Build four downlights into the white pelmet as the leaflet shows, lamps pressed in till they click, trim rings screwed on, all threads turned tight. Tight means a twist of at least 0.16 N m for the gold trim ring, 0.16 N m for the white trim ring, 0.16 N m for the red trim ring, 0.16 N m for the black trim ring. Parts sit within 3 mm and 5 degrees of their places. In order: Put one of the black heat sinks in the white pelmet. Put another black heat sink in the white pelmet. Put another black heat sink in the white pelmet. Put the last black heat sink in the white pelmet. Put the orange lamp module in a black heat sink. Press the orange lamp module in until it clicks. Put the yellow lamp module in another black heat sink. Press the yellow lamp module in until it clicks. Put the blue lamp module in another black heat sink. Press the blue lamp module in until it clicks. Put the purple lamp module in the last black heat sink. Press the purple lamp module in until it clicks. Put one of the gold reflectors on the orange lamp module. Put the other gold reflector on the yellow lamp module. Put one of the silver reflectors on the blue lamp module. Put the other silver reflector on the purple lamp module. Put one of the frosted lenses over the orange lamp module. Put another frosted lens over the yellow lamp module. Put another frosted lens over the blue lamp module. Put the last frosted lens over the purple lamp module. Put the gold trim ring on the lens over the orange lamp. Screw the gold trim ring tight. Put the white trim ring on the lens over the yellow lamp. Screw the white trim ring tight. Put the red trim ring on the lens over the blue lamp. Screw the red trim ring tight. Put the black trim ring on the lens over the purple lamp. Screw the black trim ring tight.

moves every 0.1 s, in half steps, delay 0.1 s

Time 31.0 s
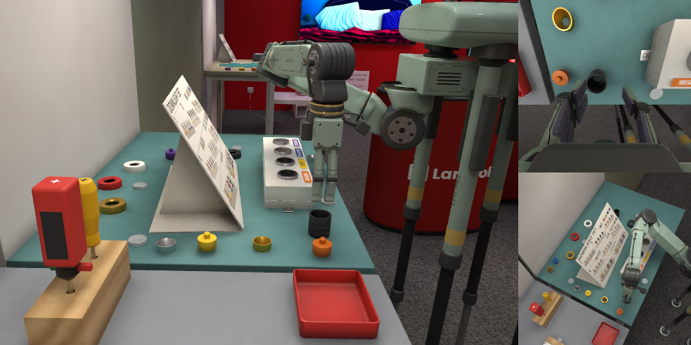C520 R535581448500600500498500600059e513531535

R500500500
hold
hold
R502518490
R501536480
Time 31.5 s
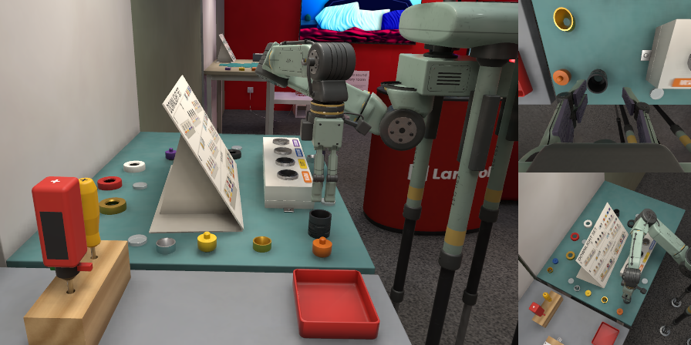C520 R535581447500600500498500600059e513531534

R502546479
R502542485
R502528493
R500514497
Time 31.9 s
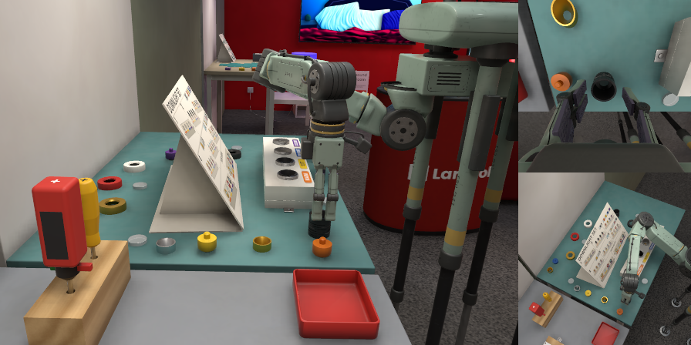C520 R535590444500600500498500600059e511534531

hold
hold
hold
R500500500500500500479
hold
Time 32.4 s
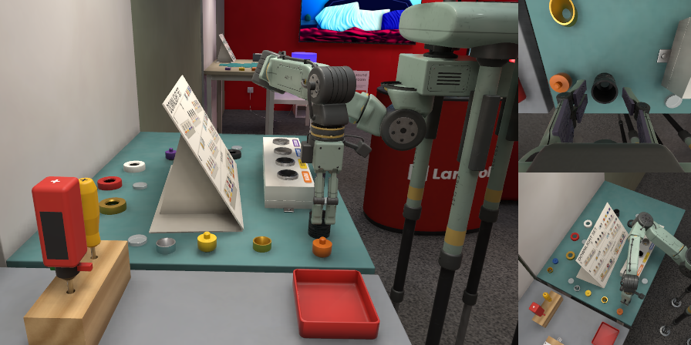C520 R535591443500600500498500600059e510535530

R500502500
hold
hold
hold
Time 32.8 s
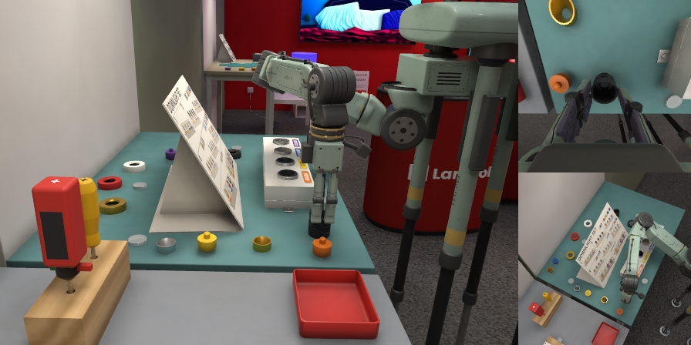C520 R535591443500600500498500600044e510535530

hold
R500500500500500500494
hold
hold
